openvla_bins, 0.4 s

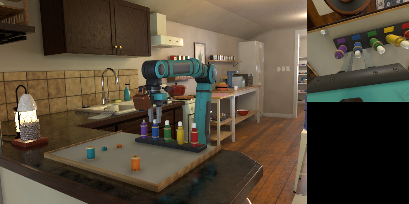R 8 80 1150, 4 99 12, 80 4 -59, 30. Camera 337, -4 -99 -12

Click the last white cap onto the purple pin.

123 95 133 128 130 129 70
